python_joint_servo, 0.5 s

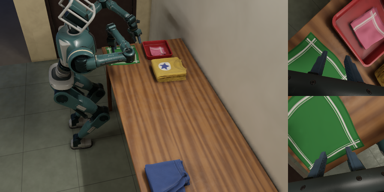R joints 90 0 -82 107 -93 98 130, 312 88 92, 10 4 -99, -39 -92 -8, 46. L joints 112 39 -109 102 -89 73 98, 516 164 100, 28 -1 -96, 56 -81 17, 42. Torso joints 256. Base. Camera 34 -1677 1384, 21 67 -71, 97 -25 5
right.servo_j([1.577, 0.003, -1.423, 1.871, -1.629, 1.702, 2.267])
right.gripper.move(0.046)
left.servo_j([1.949, 0.683, -1.909, 1.774, -1.546, 1.276, 1.703])
left.gripper.move(0.042)
torso.move(0.256)
base.move(0.000, 0.000, 0.000)

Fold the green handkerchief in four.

right.servo_j([1.554, -0.104, -1.461, 1.816, -1.603, 1.696, 2.134])
left.servo_j([1.904, 0.619, -1.891, 1.687, -1.440, 1.330, 1.346])
left.gripper.move(0.046)
torso.move(0.258)
